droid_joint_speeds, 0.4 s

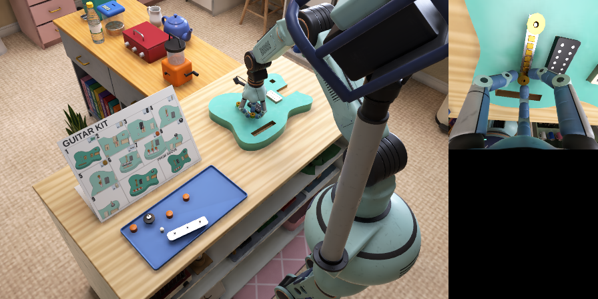R joints 13 44 94 2 38 99, 528 -121 74, 1 0 -100, -39 -92 0, 24, tips 0 -19 146, 19 7 146, -17 12 146. Torso joints 321. Base. Camera -225 743 1105, 49 -46 -74, -68 -73 1

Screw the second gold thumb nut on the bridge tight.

[0.00, 0.01, 0.00, 0.00, -0.01, -0.44, 0.78, 0.000, -0.004, 0.000, 0.000, 0.007, 0.000, 0.001, -0.002, 0.000, 0.000, 0.000, 0.000, 0.000]
